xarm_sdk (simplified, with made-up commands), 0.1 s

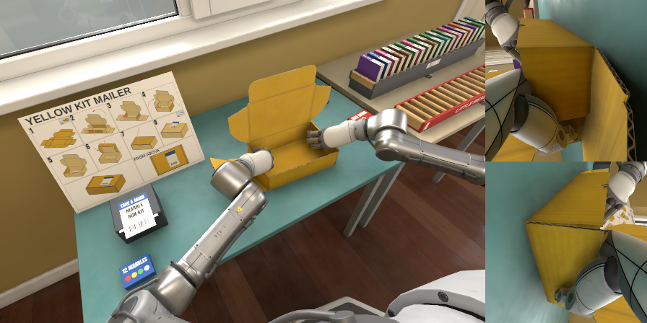R 654 -122 34, 80 3 -59, -4 100 0, 4, tips 17 42 133, 25 62 132, 6 62 133, -11 62 130. L 649 111 26, 81 -3 -59, 3 100 0, 0, tips 17 -41 134, 25 -53 135, 2 -53 134, -11 -53 130. Base. Camera 120 288 649, 64 -17 -75, -33 -94 -7
right.set_servo_cartesian([653.5, -122.4, 33.9, -179.8, 53.6, -177.5])
right.set_gripper_position(31)
right.move_thumb(17.2, 41.9, 132.9)
right.move_index(24.6, 61.7, 132.5)
right.move_middle(5.9, 62.2, 133.2)
right.move_ring(-11.5, 62.3, 130.3)
left.set_servo_cartesian([649.3, 110.8, 26.4, -179.9, 53.9, 178.1])
left.set_gripper_position(0)
left.move_thumb(16.9, -40.6, 133.7)
left.move_index(25.2, -53.1, 135.4)
left.move_middle(2.4, -53.3, 134.3)
left.move_ring(-11.4, -53.1, 130.0)
base.move(0.0, 0.0, 0.0)

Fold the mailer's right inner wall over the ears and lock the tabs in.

right.set_servo_cartesian([653.1, -121.3, 11.0, -180.3, 54.7, -177.1])
right.set_gripper_position(0)
right.move_thumb(22.2, 78.8, 113.1)
right.move_index(22.4, 48.8, 127.3)
right.move_middle(5.5, 54.4, 129.8)
right.move_ring(-11.5, 58.9, 129.4)
left.set_servo_cartesian([649.8, 112.1, 19.5, -179.7, 55.3, 178.2])
left.move_thumb(22.9, -81.6, 110.7)
left.move_index(18.0, -29.5, 122.5)
left.move_middle(5.1, -42.9, 128.1)
left.move_ring(-10.9, -50.3, 128.3)
base.move(-0.1, 0.1, 0.0)
